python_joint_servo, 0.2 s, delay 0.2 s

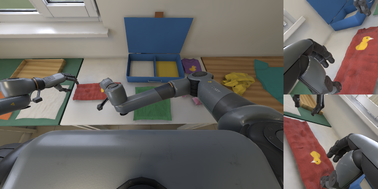R joints 58 18 -90 112 5 -71 80, 397 202 118, 19 12 -97, 76 61 22, 45, tips 16 16 123, 26 77 125, 6 78 125, -15 77 121. L joints -62 102 14 105 11 26 58, 432 438 120, 19 -12 -97, -77 59 -23, 46, tips 17 -16 123, 26 -78 125, 6 -78 125, -15 -78 121. Torso joints 672. Base. Head 0 63. Camera 113 0 626, 45 0 -89, 0 -100 0
right.servo_j([1.015, 0.322, -1.575, 1.951, 0.090, -1.244, 1.388])
right.gripper.move(0.045)
right.move_thumb(0.016, 0.016, 0.123)
right.move_index(0.026, 0.077, 0.125)
right.move_middle(0.006, 0.078, 0.125)
right.move_ring(-0.015, 0.077, 0.121)
left.servo_j([-1.081, 1.781, 0.242, 1.826, 0.193, 0.461, 1.014])
left.gripper.move(0.046)
left.move_thumb(0.017, -0.016, 0.123)
left.move_index(0.026, -0.078, 0.125)
left.move_middle(0.006, -0.078, 0.125)
left.move_ring(-0.015, -0.078, 0.121)
torso.move(0.672)
base.move(0.000, 0.000, 0.000)
head.move(-0.002, 1.099)

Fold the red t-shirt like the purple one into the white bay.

right.servo_j([1.058, 0.361, -1.545, 1.957, 0.232, -1.120, 1.270])
right.move_thumb(0.016, 0.015, 0.123)
right.move_index(0.026, 0.078, 0.125)
right.move_ring(-0.016, 0.078, 0.120)
left.servo_j([-1.046, 1.961, 0.176, 1.756, 0.261, 0.568, 0.997])
left.gripper.move(0.045)
left.move_ring(-0.016, -0.078, 0.121)
